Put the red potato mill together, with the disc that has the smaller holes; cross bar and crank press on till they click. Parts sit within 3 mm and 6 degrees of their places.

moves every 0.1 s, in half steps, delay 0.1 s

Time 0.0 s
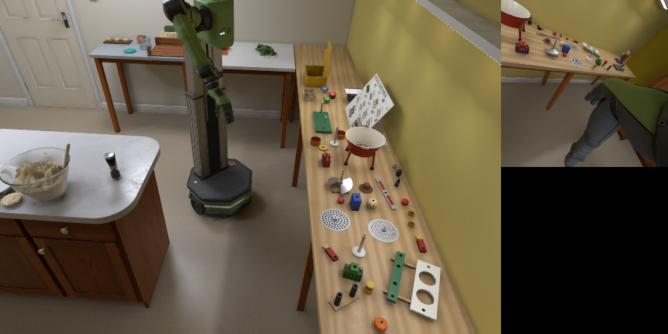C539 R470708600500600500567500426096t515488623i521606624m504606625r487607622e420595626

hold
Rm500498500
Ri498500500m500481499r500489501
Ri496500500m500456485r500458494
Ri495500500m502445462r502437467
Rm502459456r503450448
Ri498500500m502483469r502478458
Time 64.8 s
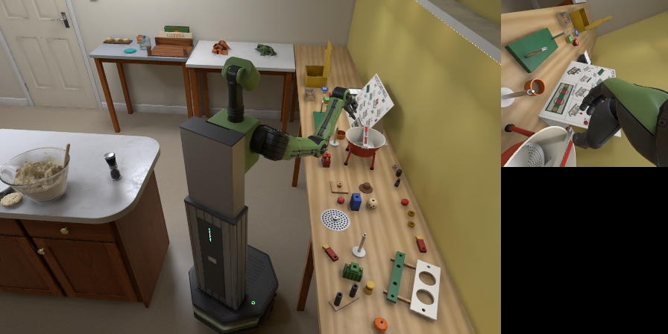C539 R641725636558581493518495598043t515518624i524576625m506576625r490540566e579731570

B507500466
R505502497 B511499449
B514499437
B516499430
R500500500 B516499428
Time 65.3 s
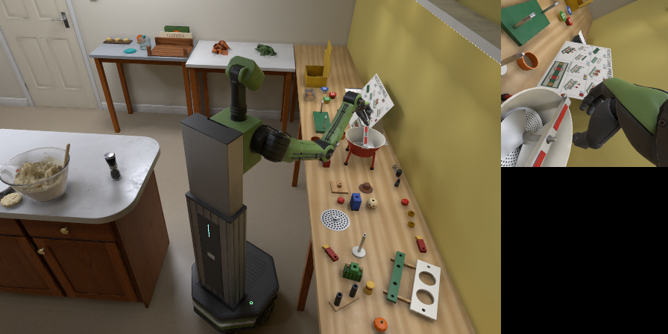C539 R657725617557581486531495595043t515518624i524576625m506576625r490540566e587731559

B515499429
B514499435
B512499446
R499500501 B509499460
B505500476
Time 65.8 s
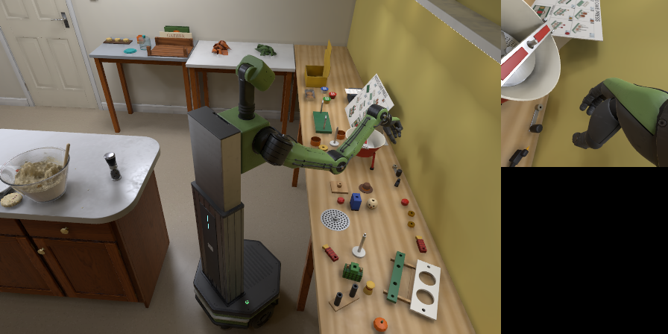C539 R679725578552581472553495585043t515518624i524576625m506576625r490540566e598731539

R498498503
R498498503
hold
hold
hold
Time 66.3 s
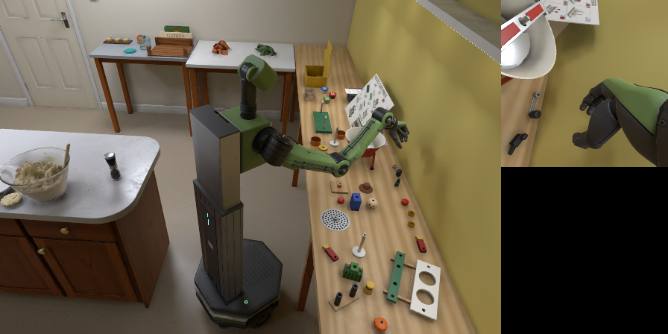C539 R682725572550581470556495583043t515518624i524576625m506576625r490540566e599731535

hold
hold
R508526503
R518554509
R526576512
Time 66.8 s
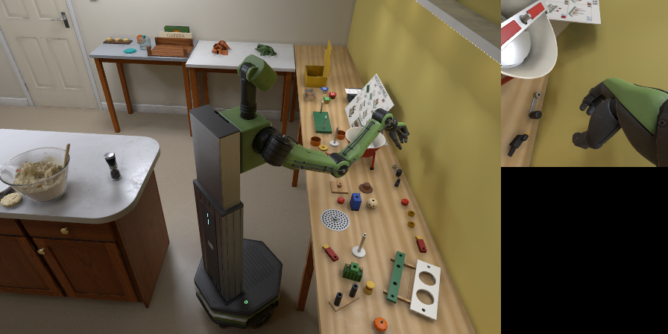C539 R683728572550581470556495583043t515518624i524576625m506576625r490540566e598731535

R528582513500498500500
R526586515
R526586515501498498500
R528586513501498498500
R528584513
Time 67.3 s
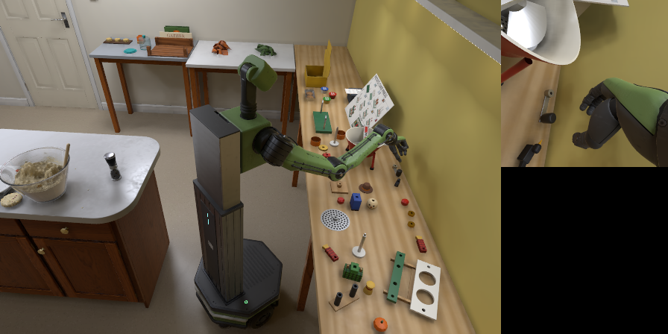C539 R690750575551581471555495583043t515518624i524576625m506576625r490540566e596736534

R523574513498498499500
R517560510498498499500
R510532507
hold
R499500502501500498500
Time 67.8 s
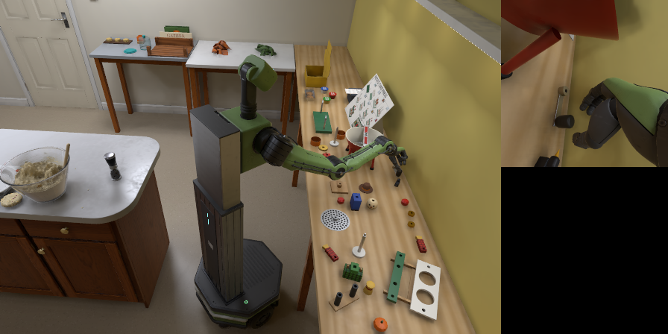C539 R695765577551581472554495584043t515518624i524576625m506576625r490540566e596735535

hold
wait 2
R500498500
hold
R501496498
hold
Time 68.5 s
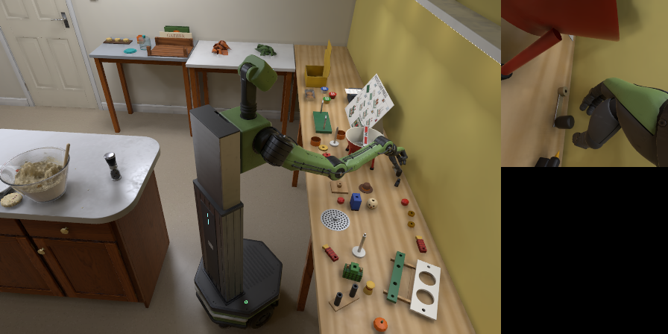C539 R695765578552581472554494584043t515518624i524576625m506576625r490540566e596736535

hold
hold
R500514500t500505500i500496500m500496500
R499528502499498502500
R499534502i500496500m500496500
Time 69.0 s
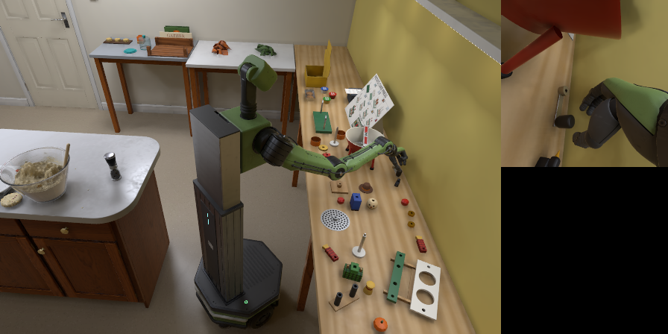C539 R695766577552581472554495584039t515520624i524574625m506574625r490540566e596735535

R499530502t500503500i500496500m500496500
R499528502t500503500i500496500m500496500
R499526502t500503500i500496500m500496500
R500516500t500503500i500496500m500496500
Rt500503500i500496500m500496500
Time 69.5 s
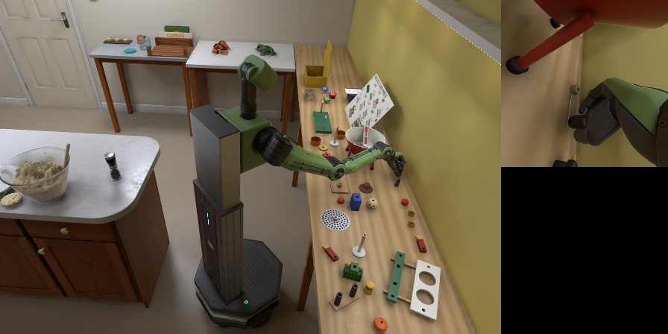C539 R695773578552581472553495585028t515525624i524568625m506568625r490540566e595736535

Rt500503500i500496500m500496500
Rt500504500i500496500m500496500
Rt500499500i500496500m500498500
Rt500503499i500499499
Rt501511497i499497499m500496498r500500497
Rt501518495i499495498m500494497
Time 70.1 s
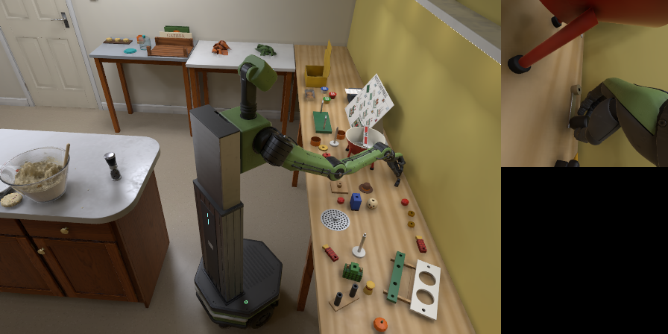C539 R695774578552581472553495584022t515527624i524563625m506564625r490540566e595736535

Ri499493498m500493497r500500497
Ri499492498m500492497r500500497
Rr500500497
Rr500500497
Rr500500497
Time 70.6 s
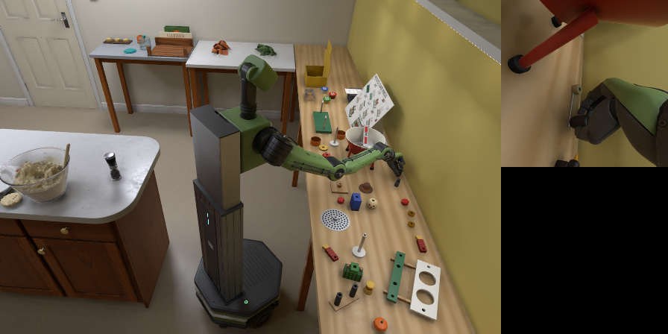C539 R695774577552581472553495584019t516529624i524563625m506563625r490540561e595736535

hold
Rr500501497
R500494500
R500468500
R502436501498500499500r500501499
R502410501497498500500
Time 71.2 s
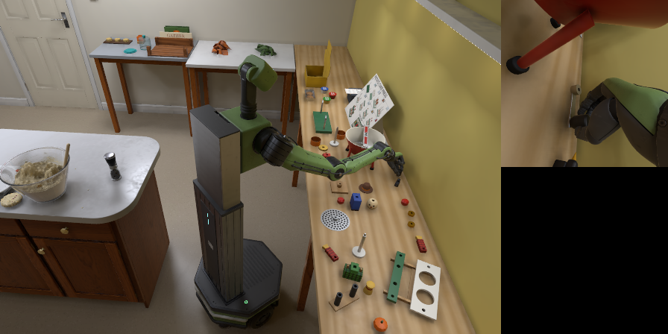C539 R695772578552581472553495584019t515529624i524563625m506563625r490541557e595736535

R499396502497498500500
R499390502497498500500r500501499
R502390501497498500500
R498392503497498500500
R488396506497496500500
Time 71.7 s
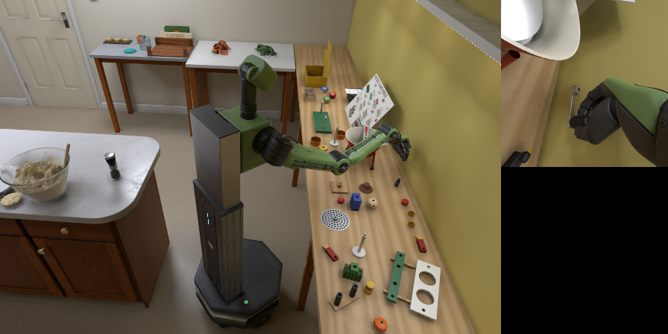C539 R695746578552580471552497585019t515529624i524563625m506563625r490543555e599728538

R470406513497492500500
R451420521497490500500
R433444529497488500500
R423466535498486499500
R418488536500484500500
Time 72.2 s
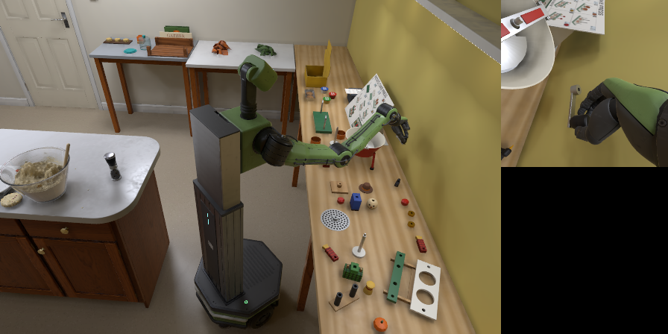C539 R686723582554579472546499589019t515529624i524563625m506563625r490543555e600723542

R418500536499484502500
R417506537499482502500
R419506537500482500500
R425506533500484500500
R437504530500486503500
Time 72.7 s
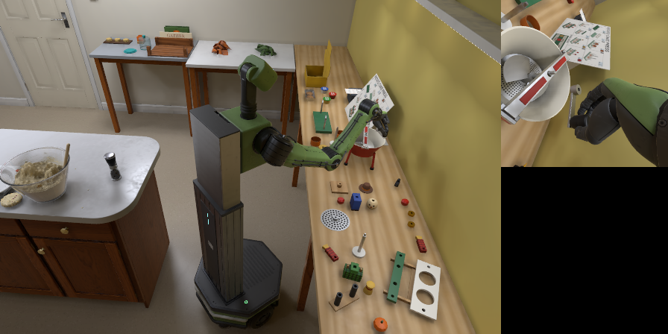C539 R665722592558579481532500595019t515529624i524563625m506563625r490543555e591733548

R463502519499490502500
R487500508500496500500
hold
hold
R500500500
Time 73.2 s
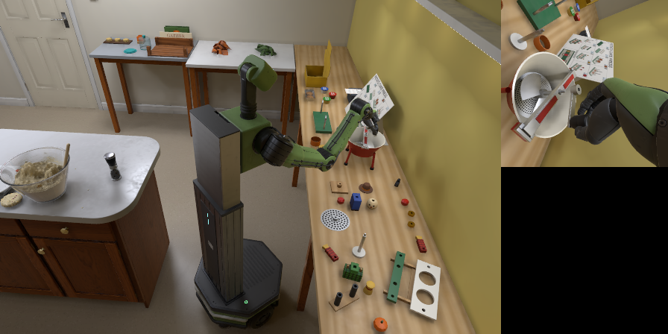C539 R657722596559579485525500597019t515529624i524563625m506563625r490543555e587736551

hold
hold
R500502500t502516496
hold
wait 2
R496510499503504502500
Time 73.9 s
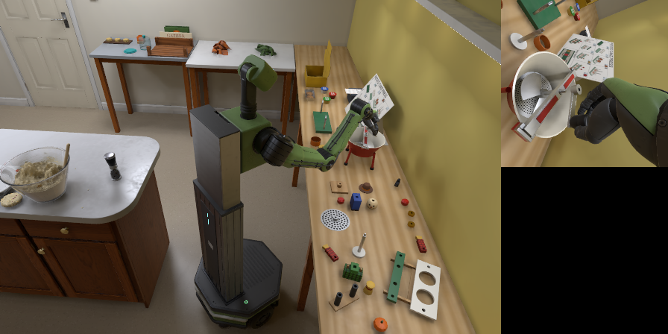C539 R657723596559579485525500597019t516529624i524563625m506563625r490543555e587736551

R494518495505506504500
R494520495506504502500
R497514498503502500500
R500508500
hold
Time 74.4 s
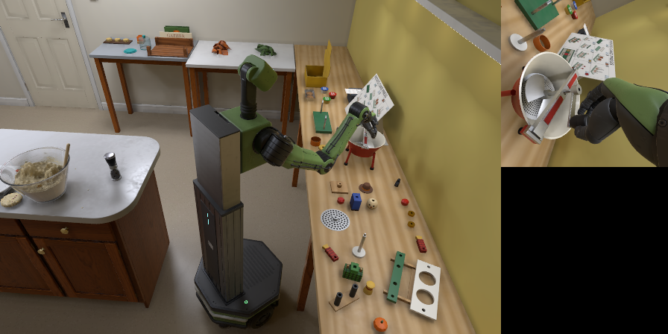C539 R656727596557581486528497596019t516529624i524563625m506563625r490543555e585739550

hold
hold
R498502499499500502500
R498504499496498502500
R499508502
R499510502
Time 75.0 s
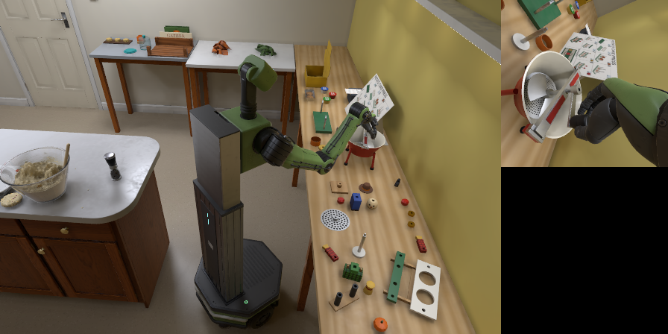C539 R656728596557581485527499596019t516529624i524563625m506563625r490543555e585739550

R499512502
R498512499
R498514499
R500512500
R500508500
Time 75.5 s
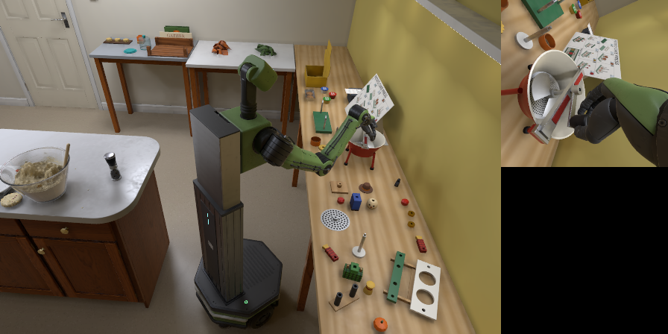C539 R656731596557581485527499596019t516529624i524563625m506563625r490543555e584741549

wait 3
Rt500508498i499496499m500496499
Rt500501500i500499500m500499500
Rt500499500i500501500m500501500
Rt500497500i500503500m500503500
Rt500497500i500504500m500504500
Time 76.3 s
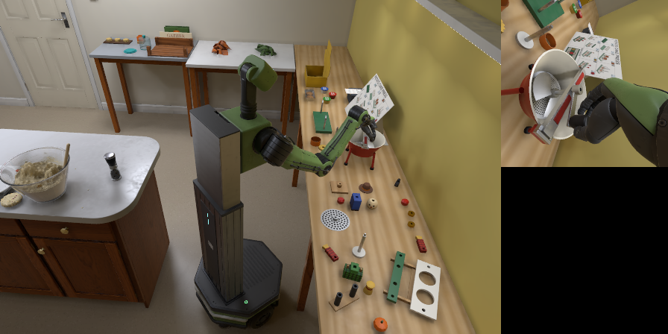C539 R656732596557581485527499596022t517527625i524564626m506564626r490543555e584742549

Rt499494500i500507500m500507500r500499503
Rr500498506
Rt499497500r500497506
Rr500499506
Rt499500500m500501500r500500505
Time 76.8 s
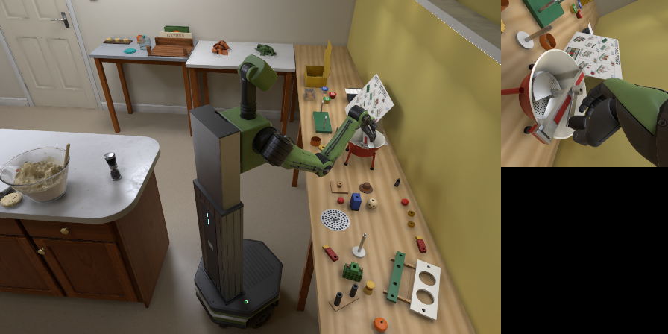C539 R656732596557581485527499596035t516521625i524572626m506572625r490541561e584742549

R500490500
R500476500r500500502
R500464500
R500462500
R500470500
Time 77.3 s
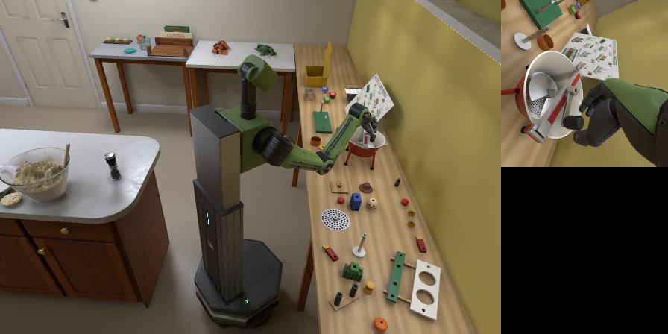C539 R656727596557581485527499596036t515521625i524572626m506572626r490540566e585739550

hold
hold
hold
R500500513505508514500t500506500i500494500m500494500
R501500528508516526500
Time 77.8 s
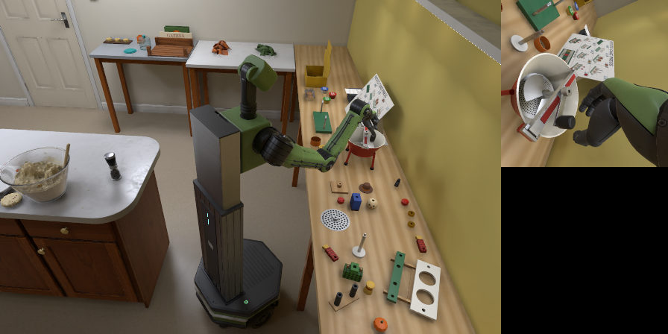C539 R656724596557581485527499596036t515521625i524572626m506572626r490540566e586737551

R501498538513524535500t500506500i500494500m500494500
R500500540515532539500t500505500i499494500m500494500
R501500538518538539500t500505500i500494500m500494500
R501500536519540535500t500505500i500494500m500494500
R499502534521540531500t500505500i500494500m500494500
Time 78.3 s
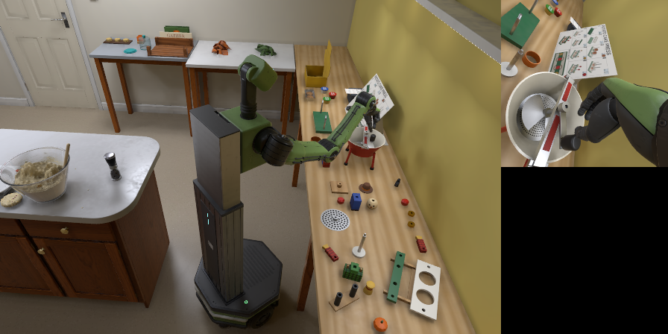C539 R655724604526595485549500587018t515530625i524562626m506563626r490540566e590725556

R499502532522540527500t500505500i500494500m500494500
R501502526520536523500t500505500i500494500m500494500
R500502520517530518500t500505500i500493500m500494500
R499500512t500505500m500495500
R499500504503506502500t500506499
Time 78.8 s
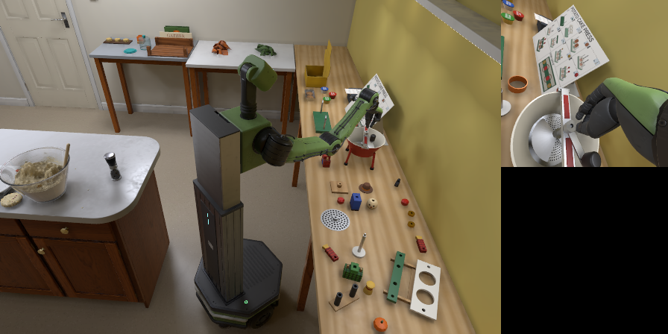C539 R654725612501600498575501566001t515537625i524554626m506554626r490540566e591719558

Rt500504499i499497499m500497499
Rt500506498i499497498m500497498r500500499
Rt500504499i499498499r500500497
hold
R500504500t500504499i499498499r500500497
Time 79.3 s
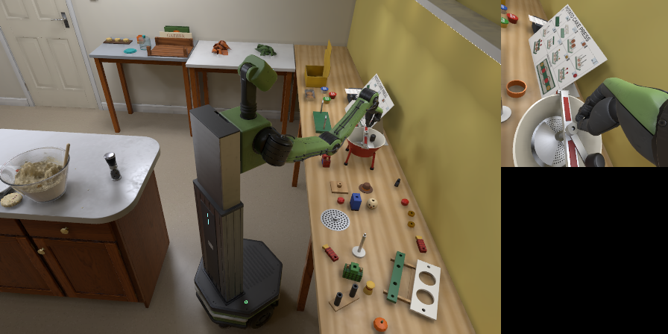C539 R654725613499600500577501564000t515541624i524550625m507550625r490540565e591718558

R498518499r500501498
R498536499501498498500
R498540499r500501499
R500536500r500500499
R500526500
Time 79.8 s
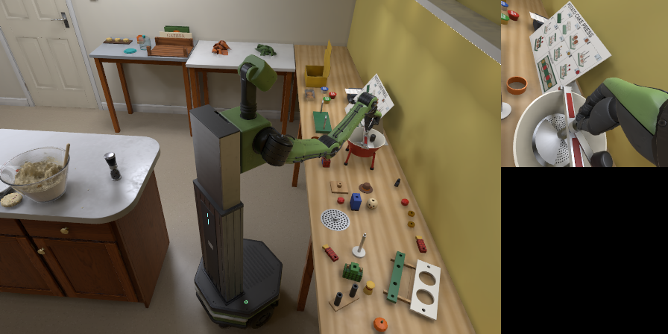C539 R654731612500600500576500565000t515541624i523551625m507550625r490541561e590723557

R500524500
R500532500t500507497i499495498m499496498
R503542500t501510496i499494498m499494497r500501498
R503550500r500501497
R503556500
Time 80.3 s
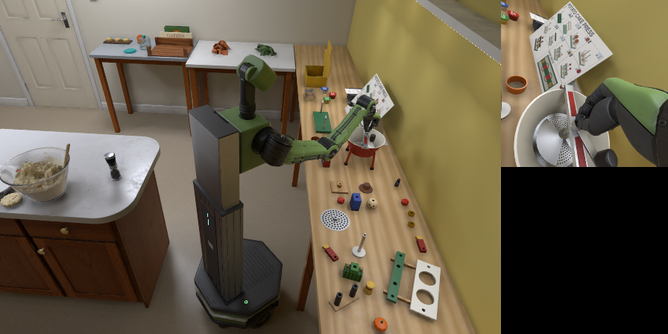C539 R654733612502600502576497565000t515543624i524551625m506550625r490541560e589725557

R502556501r500501498
R503554502r500501498
R504542501
R503528500
R503512500
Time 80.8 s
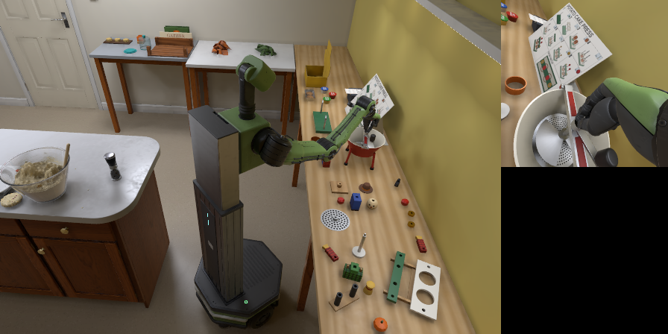C539 R654733612503600502576496564000t515543623i524550625m506550625r490543556e589726557

R502498501
R500484500
R500470500
R498460499i498495498
R500464497500500500500
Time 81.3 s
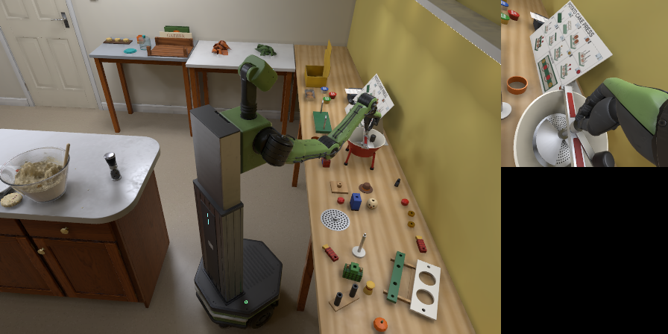C539 R654730613500600500576500565000t515543624i524550625m506550625r490543556e590723558

R501478498
hold
hold
Rt501506498i499496499m499497499r500501499
R498494499t500502500i500499500m500499500r500500499
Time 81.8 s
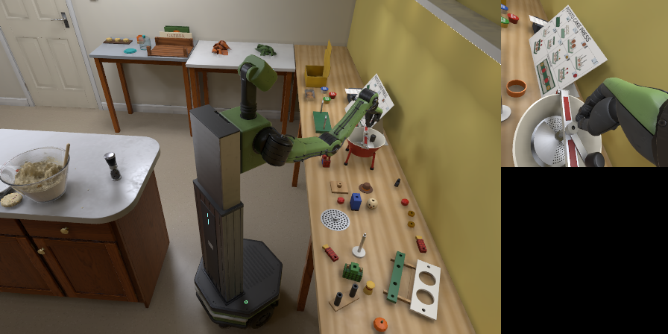C539 R654725612500600500576500565000t515543624i524550625m506550625r490543556e591719558

R498470489504502495500t499489503i502512503m501513503r500499502
R501446473508506489500t499464503i504534503m501533504r500499505
R499444449516512482500t500449499i501545501m501550501r500498508
R497458428521516473500t501458496i500538497m499538498r500499507
R496470412525518464500i497525495m499525496r500499505
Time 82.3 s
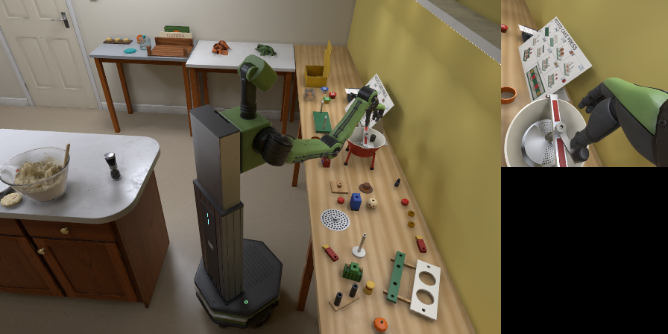C539 R654715605510599508579487559073t515502627i527589629m507590629r490541562e592721556

R497472405527520461500r500499503
R495476411523518463500
R497480425519516469500
R499488454510510480500
R500496483
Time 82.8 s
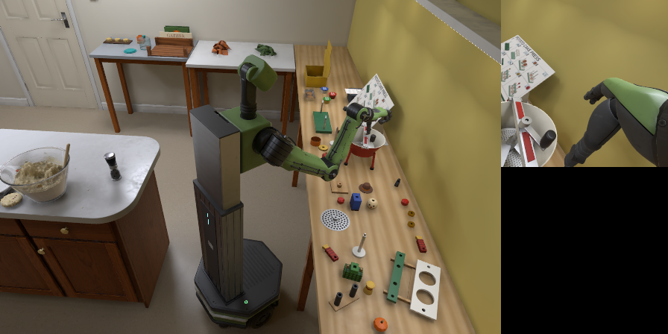C539 R654708584543587523577451541096t515488623i524606624m506606626r490540566e590741540

hold
hold
hold
R500500500500500500500
hold
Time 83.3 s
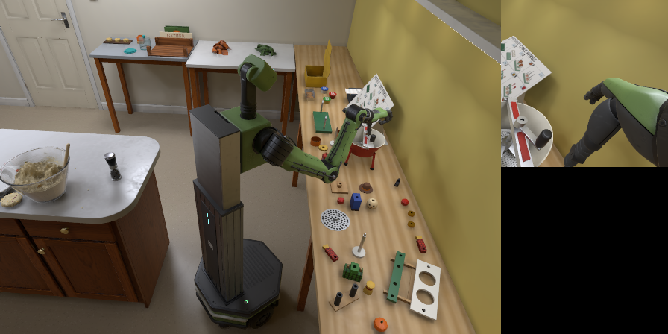C539 R654708583544587523577450540096t515488623i524606624m506606626r490540566e589743538

hold
hold
hold
hold
hold
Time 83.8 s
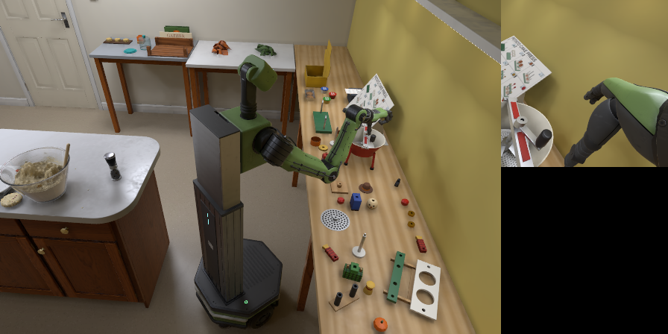C539 R654708584544587523577450540096t515488623i524606624m506606626r490540566e589743538

hold
hold
hold
hold
hold
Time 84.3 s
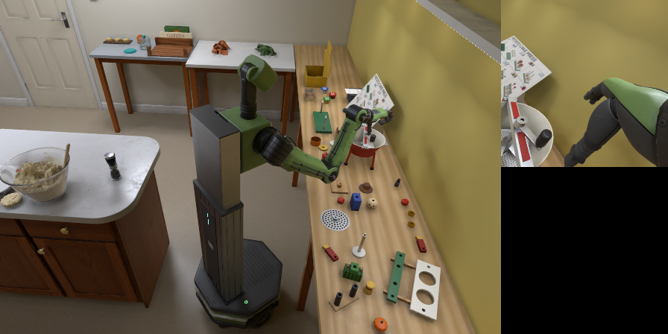C539 R654708584544587523577450540096t515488623i524606624m506606626r490540566e589743538

done
